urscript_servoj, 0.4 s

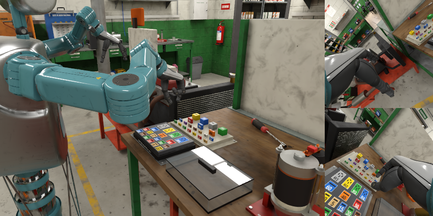R joints 89 59 -71 122 -126 81 -118, 524 -238 189, 10 0 -99, 99 1 10, 10, tips 15 29 125, 15 63 125, 6 44 75. L joints 98 47 -56 128 73 -109 71, 443 187 288, 0 0 -100, -100 0 0, 96, tips 15 12 123, 21 -106 124, 4 -106 125. Torso joints 287. Base. Camera 72 -958 480, 45 82 -36, 87 -49 -2
servoj([1.5488, 1.0242, -1.2447, 2.1333, -2.2030, 1.4061, -2.0677]) # right
rq_move(230) # right
set_thumb([0.015, 0.029, 0.125]) # right
set_index([0.015, 0.063, 0.125]) # right
set_middle([0.006, 0.044, 0.075]) # right
servoj([1.7062, 0.8158, -0.9744, 2.2294, 1.2706, -1.8953, 1.2326]) # left
rq_move(0) # left
set_thumb([0.015, 0.012, 0.123]) # left
set_index([0.021, -0.106, 0.124]) # left
set_middle([0.004, -0.106, 0.125]) # left
set_torso([0.287])
set_base([0.000, 0.000, 0.0000])

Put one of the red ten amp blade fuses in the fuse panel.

servoj([1.4739, 0.9497, -1.2984, 2.1121, -2.3316, 1.3842, -1.9883]) # right
rq_move(255) # right
set_thumb([0.016, 0.040, 0.122]) # right
set_index([0.017, 0.051, 0.122]) # right
set_middle([0.006, 0.044, 0.073]) # right
set_base([0.000, 0.000, -0.0001])
